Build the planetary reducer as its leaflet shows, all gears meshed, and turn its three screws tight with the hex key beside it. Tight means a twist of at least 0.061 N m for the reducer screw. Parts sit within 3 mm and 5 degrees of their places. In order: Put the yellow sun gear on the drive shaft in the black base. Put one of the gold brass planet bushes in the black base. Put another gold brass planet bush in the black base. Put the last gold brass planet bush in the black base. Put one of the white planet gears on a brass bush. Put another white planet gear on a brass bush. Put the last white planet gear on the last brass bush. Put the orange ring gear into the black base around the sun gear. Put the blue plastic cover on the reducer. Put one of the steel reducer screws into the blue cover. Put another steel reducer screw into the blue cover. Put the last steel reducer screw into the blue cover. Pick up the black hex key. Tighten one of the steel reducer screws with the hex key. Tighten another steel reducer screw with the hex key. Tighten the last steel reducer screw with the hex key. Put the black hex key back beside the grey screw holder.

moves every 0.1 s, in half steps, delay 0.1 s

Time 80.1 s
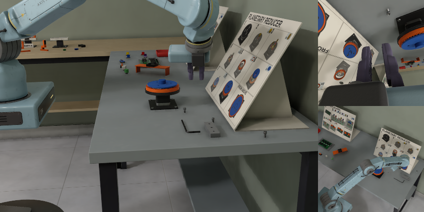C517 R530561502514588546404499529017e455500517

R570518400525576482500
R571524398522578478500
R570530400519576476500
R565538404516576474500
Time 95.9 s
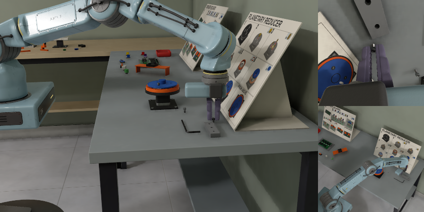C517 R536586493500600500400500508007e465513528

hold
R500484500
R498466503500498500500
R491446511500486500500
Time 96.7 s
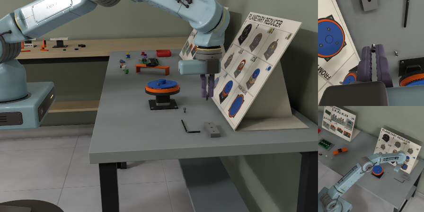C517 R529567503501600500402501479007e458492536

R434454589499446502500
R431470594499446502500
R427480598499444502500
R425492600499444502500
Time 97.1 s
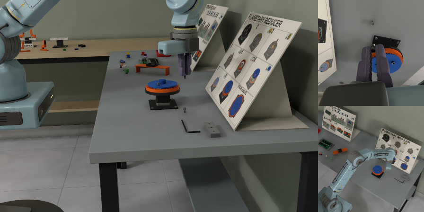C517 R514559523500600500419500441007e445471547

R429504597502446501500
R438516587502452501500
R449526569499458502500
R468530546499468502500
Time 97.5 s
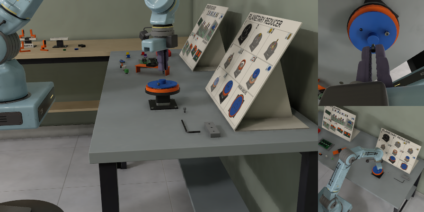C517 R500562541500600500446500416007e435462553

R483528525500478500500
R492518509
R498506503500498500500
hold
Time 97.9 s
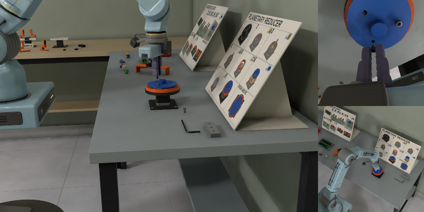C517 R497566545500600500455500411007e436462553

hold
hold
R501504498
R501508498
R501508498
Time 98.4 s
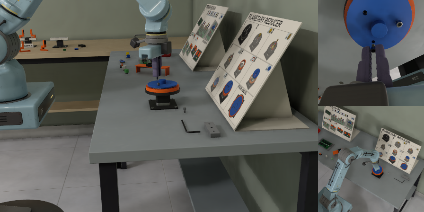C517 R498567545500600500455500411007e436463553

R500508500
R500510500
R500512500
R500512500
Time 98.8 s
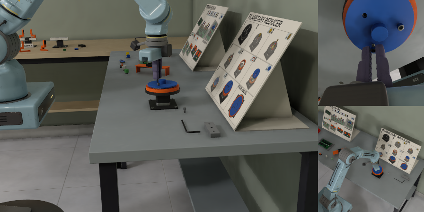C517 R498569545500600500455500411007e437464553

R500510500
hold
hold
R503504499501538498500
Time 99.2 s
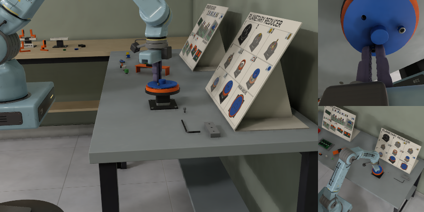C517 R498570544500600500455500411007e438464553

R503504499501578498500
R503504499500590500500
R502504497502590501500
R502504497502592501500
